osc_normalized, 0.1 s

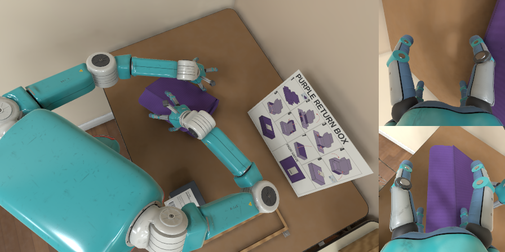R 372 -44 189, 14 72 -68, 76 -51 -39, 126, tips 0 -73 123, 72 0 123, 0 74 123, -72 0 123. L 626 -37 95, 53 -1 -85, -62 -69 -38, 126, tips 0 70 124, 71 0 123, 0 -71 123, -70 0 124. Base. Camera 122 -297 1018, 28 18 -94, 53 -85 -1

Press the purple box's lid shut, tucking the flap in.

[0.000, 0.000, 0.000, -0.003, -0.010, 0.000, -1.00, 0.000, 0.000, 0.000, 0.000, 0.000, 0.000, 0.000, 0.000, 0.000, 0.000, 0.000, 0.000, 0.000, 0.000, 0.000, 0.000, 0.000, 0.000, -1.00, 0.000, 0.000, 0.000, 0.000, 0.000, 0.000, 0.000, 0.000, 0.000, 0.000, 0.000, 0.000, 0.000, 0.000, 0.000]
